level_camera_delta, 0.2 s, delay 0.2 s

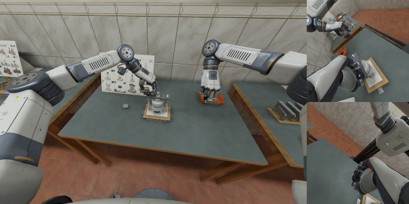R 271 351 382, 1 100 -1, -11 0 -99, 22, tips 15 27 124, 24 63 125, 7 64 125, -10 43 56, -22 42 51. L -28 365 444, 0 100 0, -99 0 14, 20, tips 18 -29 124, 24 -65 126, 5 -63 125, -10 -42 56, -22 -41 51. Base. Head 3 45. Camera 543, 0 70 71, 100 0 0

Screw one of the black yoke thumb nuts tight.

R500500500500500500485t500508498i499496499m499495498r500500500l500500500 L500501498499588500485t494489497i499508498m501505498r500500500l500500501 B500500500 E499500
